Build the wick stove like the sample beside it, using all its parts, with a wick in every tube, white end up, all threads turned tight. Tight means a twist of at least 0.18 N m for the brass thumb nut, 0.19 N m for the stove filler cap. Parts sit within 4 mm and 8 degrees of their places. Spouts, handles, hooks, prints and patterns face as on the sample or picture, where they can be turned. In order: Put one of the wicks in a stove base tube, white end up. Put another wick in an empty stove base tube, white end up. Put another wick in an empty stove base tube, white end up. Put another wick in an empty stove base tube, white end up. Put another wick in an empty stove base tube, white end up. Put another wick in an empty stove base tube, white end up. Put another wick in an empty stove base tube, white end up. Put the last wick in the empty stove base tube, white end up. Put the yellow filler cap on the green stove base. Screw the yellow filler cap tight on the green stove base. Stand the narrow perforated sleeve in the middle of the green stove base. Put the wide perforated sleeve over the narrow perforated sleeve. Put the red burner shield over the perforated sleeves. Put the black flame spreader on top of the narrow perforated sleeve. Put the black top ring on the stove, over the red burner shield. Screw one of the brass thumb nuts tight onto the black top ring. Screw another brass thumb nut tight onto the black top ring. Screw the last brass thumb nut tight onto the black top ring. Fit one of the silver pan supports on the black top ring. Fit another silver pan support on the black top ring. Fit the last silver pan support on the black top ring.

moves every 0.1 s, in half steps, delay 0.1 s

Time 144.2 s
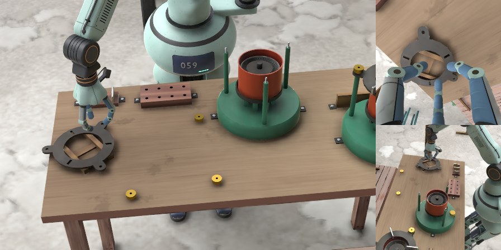C541 R414796596500600500552499415042t500468647i524514647m476514647e453679652

Rt500506500i495497500m505497500
Rt500505500i495497500m505497500
Rt500500499i501501500m499501500
R494506498t500486500i515509500m484509500
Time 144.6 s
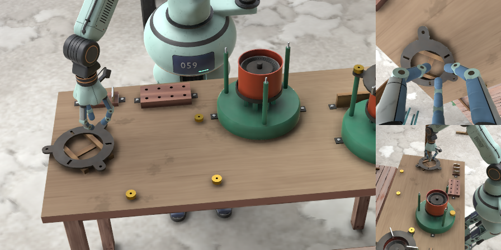C541 R414796596500600500552499415029t500475647i519511647m482510647e453679652

R485512496t500474500i526515500m474515500
R478518493500498500500t500467500i532519500m468519500
R475520494t500464499i534519499m466519499
R472524494500496500500t500466498i534519496m466520496
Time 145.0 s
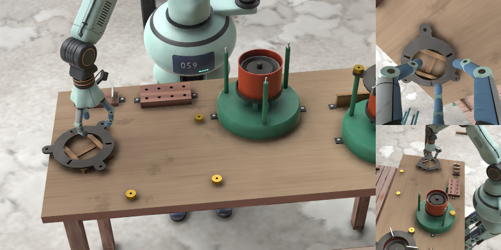C541 R411798595500600500553500415080t500450647i541524648m459524648e451682651

R469530492t500464489i533519488m467519488
R472532491500498500500t500465480i532519481m467519481
R478530493500498500500t500476484
R485526496t500490492
